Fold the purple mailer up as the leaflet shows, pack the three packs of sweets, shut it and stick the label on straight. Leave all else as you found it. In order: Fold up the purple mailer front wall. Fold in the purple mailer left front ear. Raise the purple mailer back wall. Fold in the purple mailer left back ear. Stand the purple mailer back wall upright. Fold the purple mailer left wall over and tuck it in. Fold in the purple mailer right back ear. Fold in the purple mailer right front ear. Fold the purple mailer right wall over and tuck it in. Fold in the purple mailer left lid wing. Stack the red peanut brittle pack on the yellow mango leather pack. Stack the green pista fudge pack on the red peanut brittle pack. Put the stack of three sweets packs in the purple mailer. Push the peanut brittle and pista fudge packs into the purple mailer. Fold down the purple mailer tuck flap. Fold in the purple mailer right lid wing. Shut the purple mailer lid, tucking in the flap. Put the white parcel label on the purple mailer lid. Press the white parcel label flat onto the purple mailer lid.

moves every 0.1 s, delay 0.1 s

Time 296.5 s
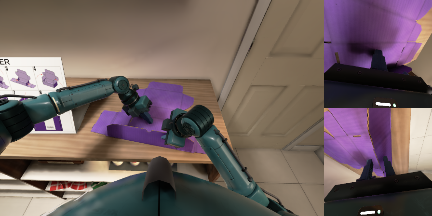C548 R503618327466585539478534408030e565612260 L489631347549586489583449478000e411566300 E499548

R502508511
R502508510e505499503
R502509510
R503511511
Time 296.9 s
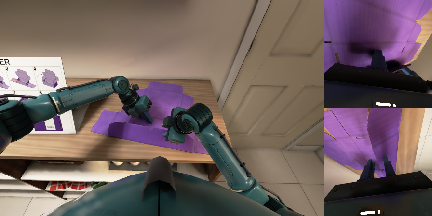C548 R504620331466585539478533408031e566611261 L489631347549586489583449478000e411566301 E499548

R503512511
R503514512
R503516512
R503517513
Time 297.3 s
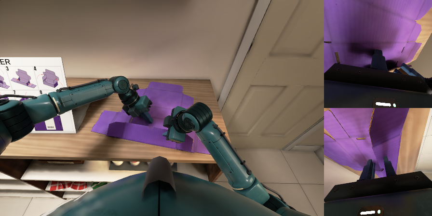C548 R504622333465585539478533408031e566611262 L489631348549586490583450478000e411566301 E499548

R503519513
R503521513
R503523513
R503525512
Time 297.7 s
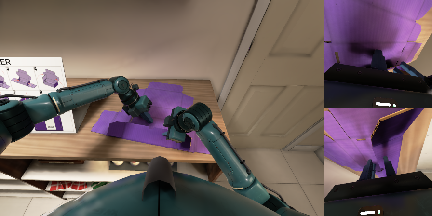C548 R504623334464585539478533408031e566611262 L488631348549586490584450478000e411566301 E499548

hold
R502517509
hold
hold
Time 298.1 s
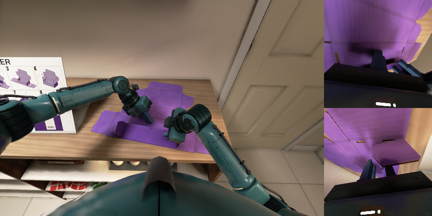C548 R504625334464585539478533408031e566611262 L489631348549586490583450478000e411566301 E499548

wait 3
R502516509
R502508506
R501499503
R499490496
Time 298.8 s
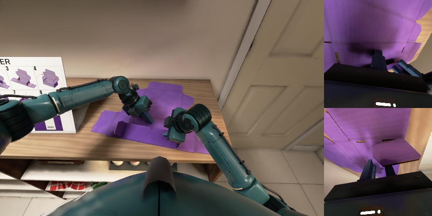C548 R504624334465585538478532408030e566611261 L489631347550586490583449478000e411566301 E499548

R497483488
R496484481e500500496
R496488479
R496493481
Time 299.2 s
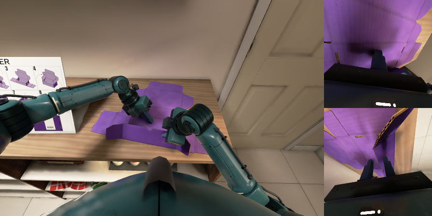C548 R503617326466585540477534409030e565612259 L489631347550586489583449478000e411566300 E499548

R497498484498500500492
R500508485488500501500
R502517485478500502500
R501522490477500502500
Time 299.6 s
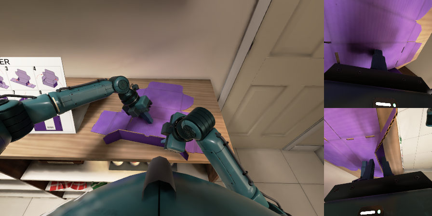C548 R502619319465589530477523405022e564612257 L489631347549586489583449478000e411566300 E499548

R500522496481500502478
R500514499489500501500e497499505
R500505500496500500500e501499503
hold
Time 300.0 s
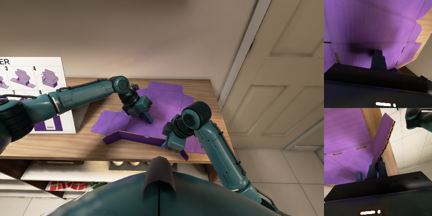C548 R503625318463592510477501403003e560612259 L489631347549586489583449478000e411566300 E499548

hold
hold
L498498494499500501500
R501502499 L495483490499499500500
R505502499499498500500 L490470482500496498500
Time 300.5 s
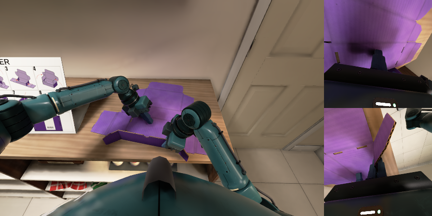C548 R502625317463593509477500403002e560612259 L488629345549586488584450479000e408565299 E499548

R509502498500494500500 L483464474502493495500
R513502498500491499500 L476468464503491493500
R515503499500489499500 L472473458503490492500e445485455
R516503498500488500500e523495506 L472476454503489491500
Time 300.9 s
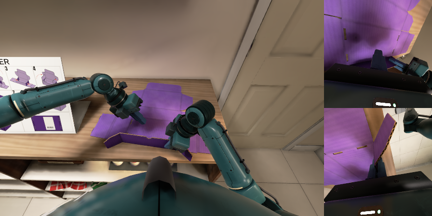C548 R506625316462593505485500401002e563612260 L481617335555583496582445485000e393561290 E499548

R517503498500488499500e530492509 L474480452503489491500
R516503498500489500500e530491509 L480488449503491492500
R515503498500489500500e528490508 L486496446502492494500
R511504498500492499500e522491506 L491505447502493495500
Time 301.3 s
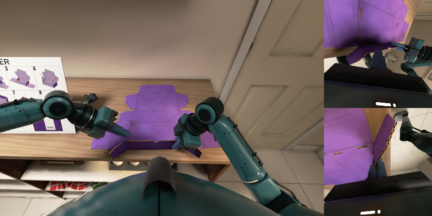C548 R512625316462592499503500400002e574609263 L470608314565576510576436494000e373554266 E499548

R508504499500495500500e516493504 L495513452502494495500
Re511495503 L497525465501496496500
R503505500 L498533479
L499531491
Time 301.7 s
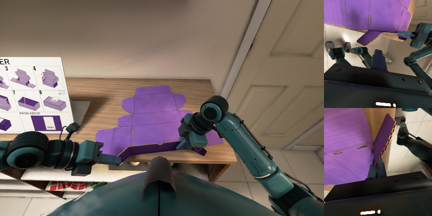C548 R515625315462592496511500401002e581606266 L467613294569570519572430498000e367550250 E499548

L499524500
L495513516
L489504529
L486502531
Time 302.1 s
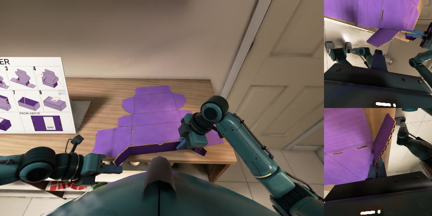C548 R515625315462592496511500401002e582605266 L466623294569570518571430498000e368553251 E499548

L486503527
L489505525497499501500
L493507525495499502500
L501505524494499503500
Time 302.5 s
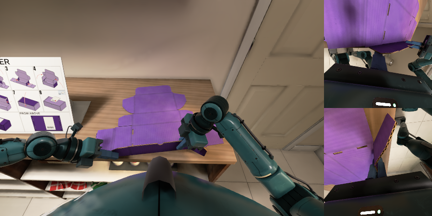C548 R515625315462592496511500401002e582605266 L460625306568571517572431500000e369554255 E499548

L509502522493500504500
L516500521493500504500
L520500520493500503500e516507531
L521500517493500503500
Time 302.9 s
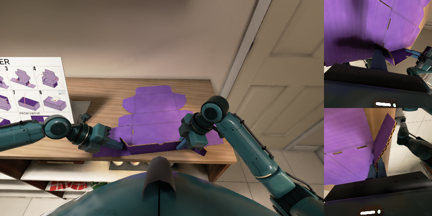C548 R516625315462592496511500401002e582605266 L464626316565576510575435507000e374558265 E499548

L522500512493500503500
L523500503494500503500
L523499493494500503500
L522498485494500503500
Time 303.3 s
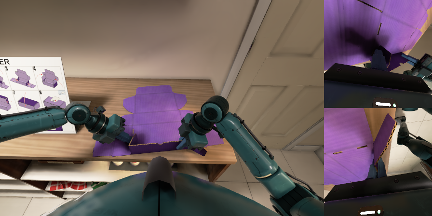C548 R516625315462592496510500401002e582605266 L473626321561579502578439514000e382561277 E499548

L520497483495500503500
L512498489
L502500498
L486502511503500498500
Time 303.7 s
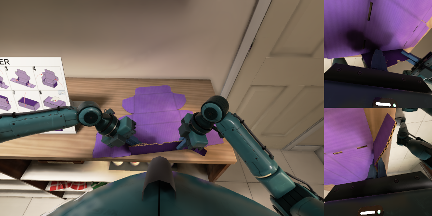C548 R516625315462592496511500401002e582605266 L481625315558581496580443518000e385561281 E499548

L473504520507500496500
L466503510510500495500
L465500499510499495540
L469496506506499498540
